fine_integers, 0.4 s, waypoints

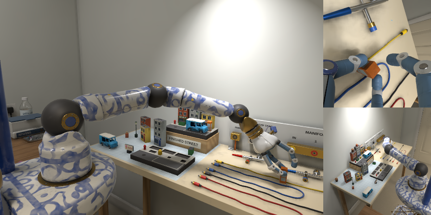R 599 -509 859, 14 -68 -72, -78 -53 35, 35, tips 0 -26 146, 22 12 146, -22 13 147. Base. Camera -205 -575 1206, 77 61 -19, 62 -78 1
59895,-50922,85886,22382,-10057,5884,3480,0,-2581,14618,2185,1243,14640,-2192,1251,14656,0,0,0

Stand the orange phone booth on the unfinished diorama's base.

59898,-50919,85914,22377,-10057,5893,2207,0,-1922,14617,1567,927,14645,-1571,933,14660,1,16,0
